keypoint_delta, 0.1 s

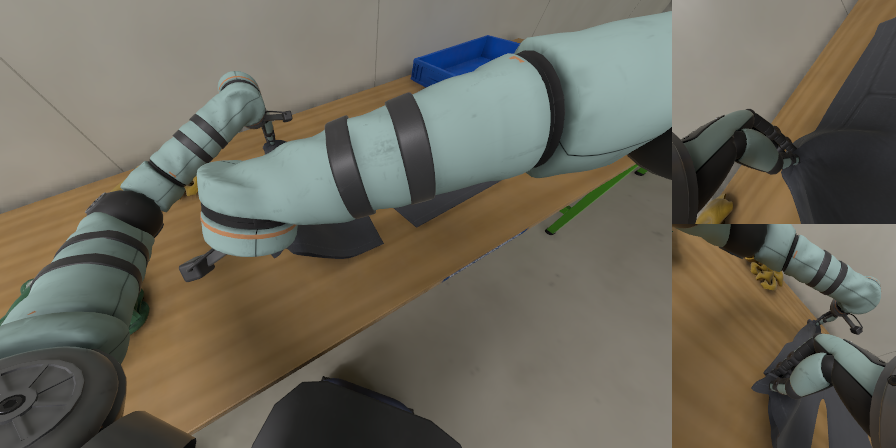R -133 310 208, 0 100 0, -42 0 91, 1, tips 11 29 105, 18 42 105, 1 44 106. L -213 350 567, -4 99 13, 22 14 -97, 0, tips 14 -30 105, 18 -41 105, 3 -39 104. Base. Head 18 38. Camera 430, -7 80 59, 100 8 0

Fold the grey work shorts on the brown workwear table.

R504494502499499503503499495t505532484i497479488m503489493 L502496501499500501499500501t503469484i498517491m501507496 B500500500
